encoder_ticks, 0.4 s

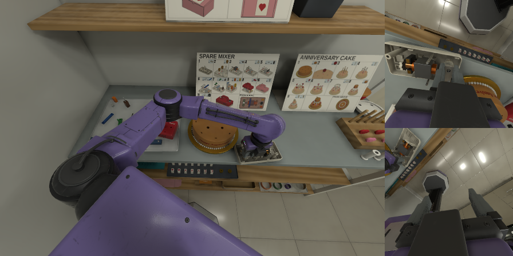R joints 162 74 57 118 8 -152 109, 341 -320 375, 0 0 -100, 0 -100 0, 94. L joints 80 12 91 89 -66 -107 -31, 458 -41 59, 0 0 -100, -61 79 0, 21. Torso joints 780. Base. Head 31 55. Camera 112 37 625, 49 29 -82, 52 -86 0
3895,2888,2700,3390,2139,322,3293,94,2953,2186,3078,3063,1293,829,1692,21,780,0,0,2048,2401,2675

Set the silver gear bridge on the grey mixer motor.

3896,2888,2699,3390,2139,321,3294,94,2942,2186,3073,3057,1282,843,1680,0,780,0,0,2048,2400,2675
